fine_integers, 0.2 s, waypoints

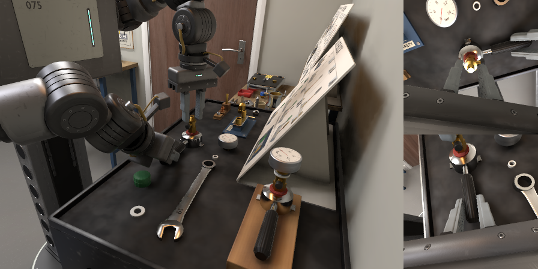R 500 -10 18, -8 74 -67, 99 10 0, 22. L 490 91 81, 0 0 -100, -37 -93 0, 28. Camera 845 -392 337, -49 74 -46, 82 57 4
49974,-1015,1800,-16226,-17956,-7215,2220,49007,9082,8066,30837,-5877,35,2825

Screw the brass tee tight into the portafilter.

49979,-1019,1782,-16236,-17953,-7201,1036,49026,9076,8050,31282,2715,41,2824
